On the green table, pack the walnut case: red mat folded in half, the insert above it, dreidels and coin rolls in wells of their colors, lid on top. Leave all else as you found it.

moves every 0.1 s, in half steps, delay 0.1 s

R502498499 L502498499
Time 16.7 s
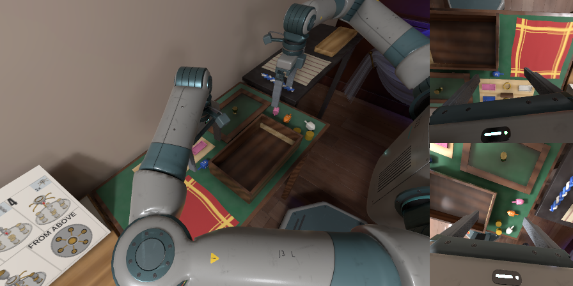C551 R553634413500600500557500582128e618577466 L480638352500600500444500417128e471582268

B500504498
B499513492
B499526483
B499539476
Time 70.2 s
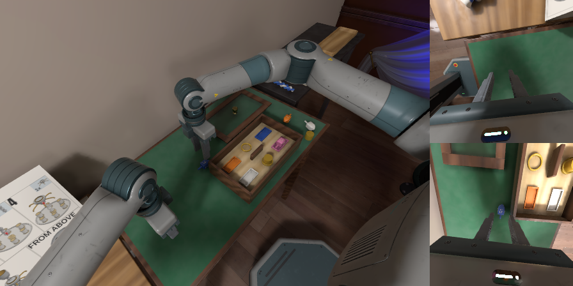C551 R475655365500600500567500426042e555587393 L454647297500600500429500570042e424588218

hold
hold
R502516499500500500491
R502532499
R502550499
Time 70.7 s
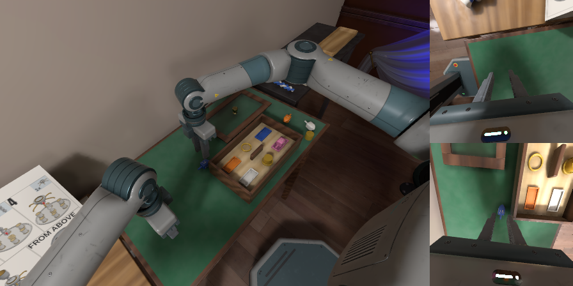C551 R475656365500600500567500426033e555587393 L454647297500600500429500570042e424588218

R502560499
R504566500
R504566500
R504560500498500501500
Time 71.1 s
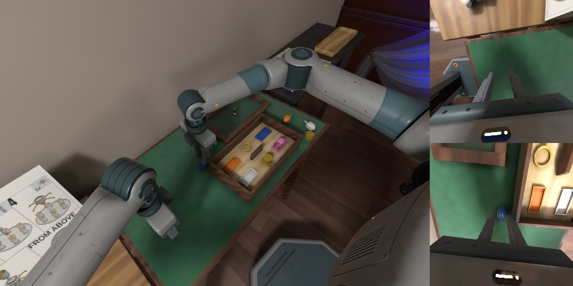C551 R475666365500600500567500426033e555593393 L454647297500600500429500570042e424588218

R503550501
R503534501
R502518499
hold
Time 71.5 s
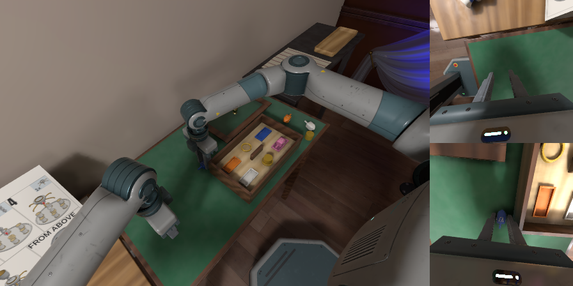C551 R475674365500600500567500426033e555598393 L454647297500600500429500570042e424588218

hold
hold
R502498499500500500467
hold
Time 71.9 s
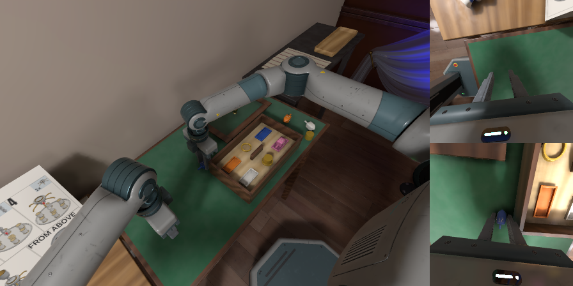C551 R475675365500600500567500426029e555599393 L454647297500600500429500570042e424588218

hold
hold
R503494501
R504476500
R505454502
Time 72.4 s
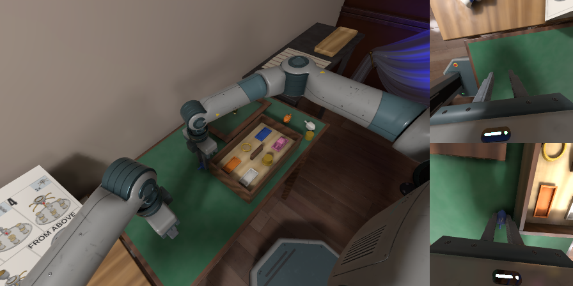C551 R475674365500600500567500426025e555599393 L454647297500600500429500570042e424588218

R515420506
R527398512
R555392524500498500500
R579402536
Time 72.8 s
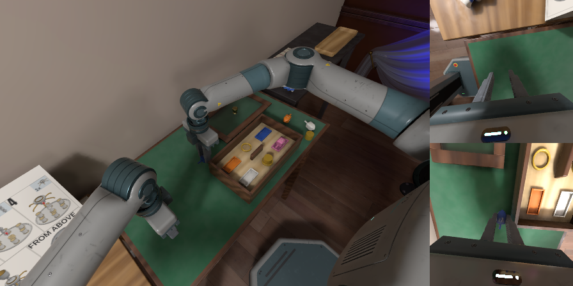C551 R477662366500600500567500426025e557593395 L454647297500600500429500570042e424588218

R602428548500496500500
R617454554
R627476560499496498500
R630490561499494498500e621496554
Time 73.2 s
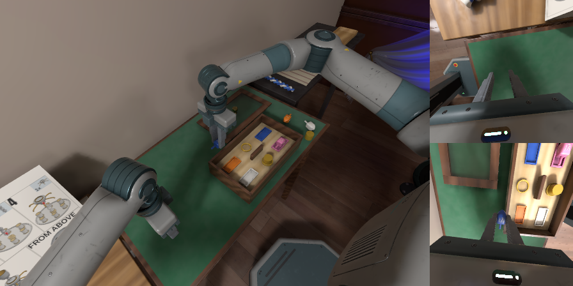C551 R493651373499600500568501427025e570586403 L454647297500600500429500570042e424588218

R631496562e625498547
R630500561499494498500e628500541
R632506560
R630514561499496498500
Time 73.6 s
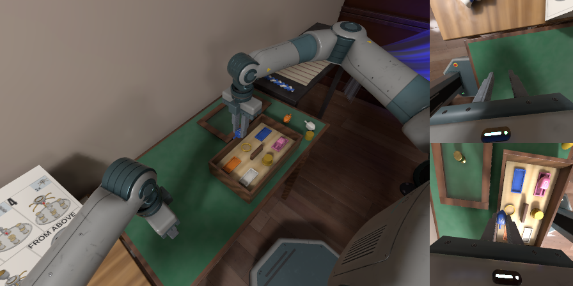C551 R513651383499600500570501429025e591585411 L454647297500600500429500570042e424588218

R624528559
R614542553
R585550537
R554552523 L502498499
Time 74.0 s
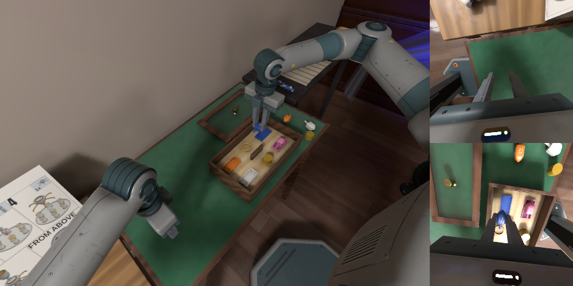C551 R532655393499600499571500430025e613588416 L454647297500600500429500570042e424588218

R526536510
hold
hold
hold
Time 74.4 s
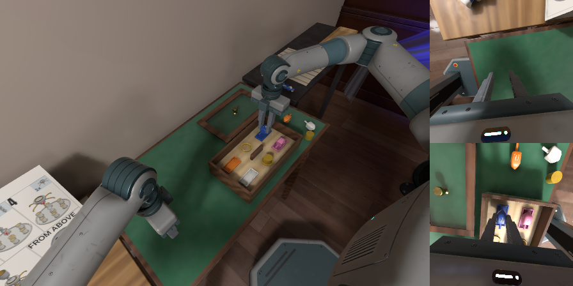C551 R537661395500600499571500430025e619592416 L454647297500600500429500570042e424588218

hold
R502508499
R502516499
R502524499
R502524499
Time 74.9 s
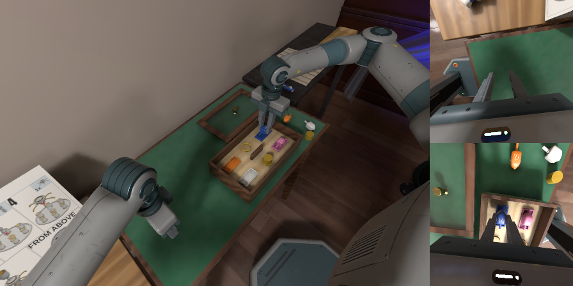C551 R537662395500600499571500430025e620593416 L454647297500600500429500570042e424588218

hold
R503508498
hold
hold
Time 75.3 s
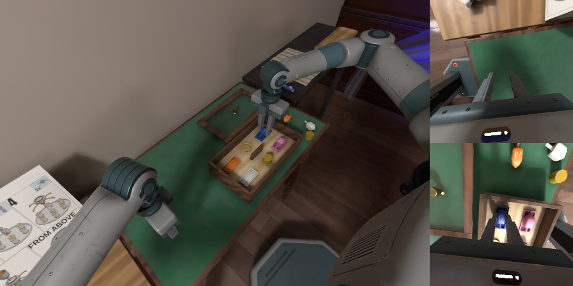C551 R537666395500600499571500430025e620595416 L454647297500600500429500570042e424588218

R502498499
hold
R502498499500500500517
hold
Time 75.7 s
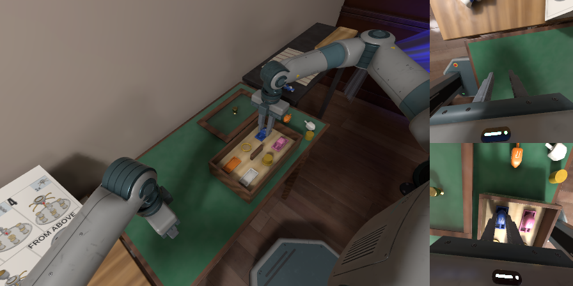C551 R537666395500600499571500430029e620595416 L454647297500600500429500570042e424588218

hold
hold
R502488499
R502470499e500480500
R513446499
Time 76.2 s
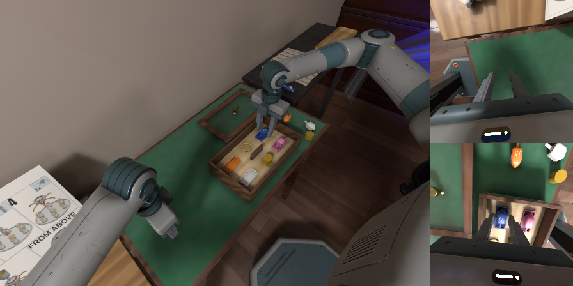C551 R537665395500600499571500430042e620595416 L454647297500600500429500570042e424588218

R536426498
R565428498
R597446497
R620470497
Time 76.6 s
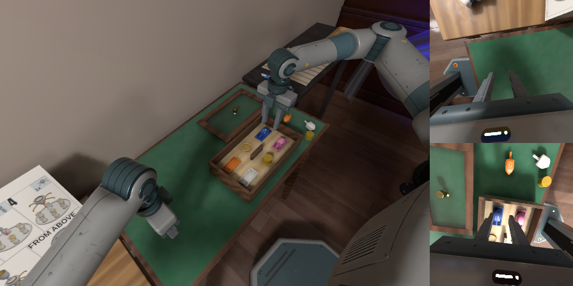C551 R543655395499600500571500430042e624589416 L454647297500600500429500570042e424588218

R632490498
R635502496
R635510496501500497500e631508468
R631522496
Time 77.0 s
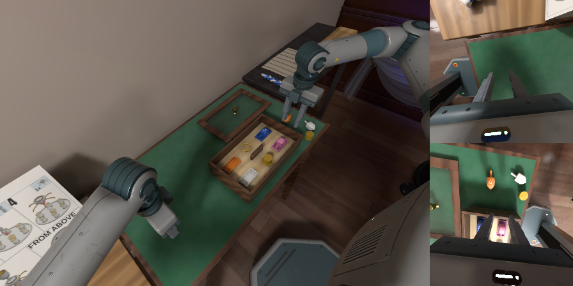C551 R564653394499600500571501430042e644589413 L454647297500600500429500570042e424588218

R622536496
R599548497
R569552496
R537542497
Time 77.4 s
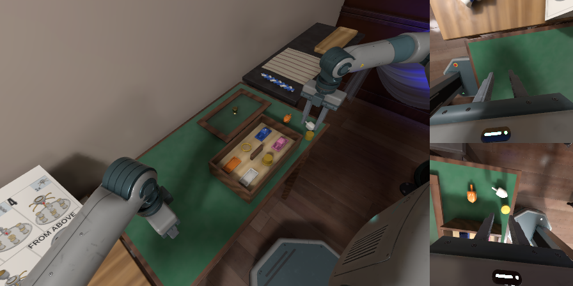C551 R582659394500600500571500430042e665592407 L454647297500600500429500570042e424588218

R517526497
hold
hold
hold
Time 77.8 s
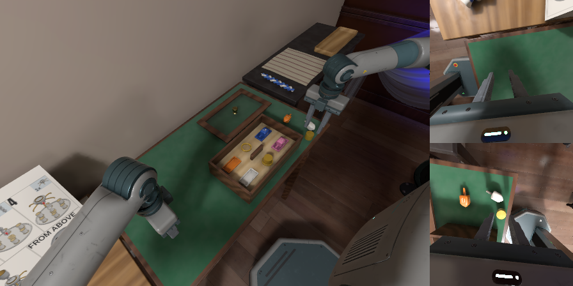C551 R585663394500600500571500430042e669594405 L454647297500600500429500570042e424588218

hold
hold
hold
R498498497
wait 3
